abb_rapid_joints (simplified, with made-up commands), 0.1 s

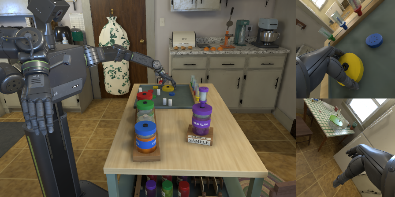R joints 156 54 -140 117 86 -81 88, 478 -307 1185, 0 0 -100, 79 -62 0, 81, tips 13 -10 103, 18 89 104, 3 90 105, -11 90 102, -24 88 86. L joints 106 107 -131 58 117 -31 -28, 247 778 877, -1 1 -100, -83 -56 0, 81, tips 13 12 102, 18 -88 105, 4 -85 105, -10 -81 102, -23 -80 90. Torso joints 746. Base. Camera 957 -577 1447, -51 77 -39, 84 54 -2
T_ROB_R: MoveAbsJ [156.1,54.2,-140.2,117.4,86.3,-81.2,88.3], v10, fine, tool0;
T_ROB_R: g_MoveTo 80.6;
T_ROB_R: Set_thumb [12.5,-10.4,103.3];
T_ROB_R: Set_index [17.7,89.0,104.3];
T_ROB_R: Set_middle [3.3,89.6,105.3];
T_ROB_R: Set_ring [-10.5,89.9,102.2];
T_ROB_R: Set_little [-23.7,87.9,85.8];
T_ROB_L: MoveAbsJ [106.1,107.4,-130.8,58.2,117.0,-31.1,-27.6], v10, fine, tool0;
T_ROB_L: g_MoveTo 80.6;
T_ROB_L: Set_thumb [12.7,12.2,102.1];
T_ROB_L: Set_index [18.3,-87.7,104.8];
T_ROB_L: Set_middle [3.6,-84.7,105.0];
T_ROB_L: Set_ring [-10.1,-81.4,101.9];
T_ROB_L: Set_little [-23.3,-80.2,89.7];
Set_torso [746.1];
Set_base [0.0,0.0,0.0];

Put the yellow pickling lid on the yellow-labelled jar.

T_ROB_R: MoveAbsJ [156.1,54.1,-140.1,117.3,86.4,-81.2,88.3], v10, fine, tool0;
T_ROB_L: MoveAbsJ [106.0,107.3,-130.5,58.2,116.9,-31.3,-27.6], v20, fine, tool0;
T_ROB_L: g_MoveTo 70.8;
T_ROB_L: Set_thumb [12.2,3.2,103.8];
T_ROB_L: Set_index [17.3,-80.7,106.8];
T_ROB_L: Set_middle [3.6,-79.7,105.0];
T_ROB_L: Set_ring [-10.2,-78.4,102.9];
T_ROB_L: Set_little [-23.3,-81.2,89.7];
